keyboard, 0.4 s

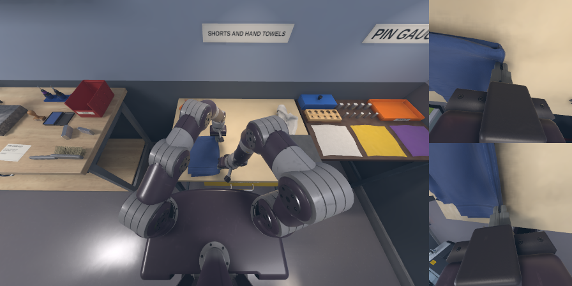R 31 778 321, -38 91 18, 92 39 1, 4. L 21 772 506, 1 100 1, 100 -1 1, 4. Base. Head 0 58. Camera 1626, 0 85 53, 100 0 0

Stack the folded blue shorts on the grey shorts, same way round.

R> d15 r29 x4 L> d20 r28 z2
